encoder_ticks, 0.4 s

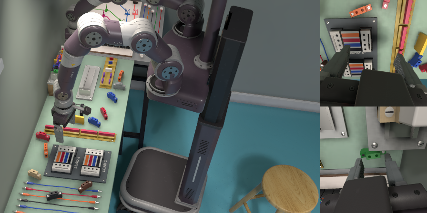R joints -2 76 15 44 0 45 -109, 591 -173 57, 0 0 -100, 93 35 0, 45. L joints 28 40 27 97 0 15 -28, 390 365 123, 1 1 -100, 0 -100 -1, 94. Torso joints 803. Base. Camera -127 1296 1378, 12 -69 -72, -95 -28 11
2029,2909,2222,2545,2048,2562,806,45,2368,2500,2360,3150,2044,2223,1733,94,803,0,0,2048

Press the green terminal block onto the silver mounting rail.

2029,2939,2215,2524,2048,2559,805,45,2368,2500,2360,3150,2044,2223,1733,94,803,0,0,2048
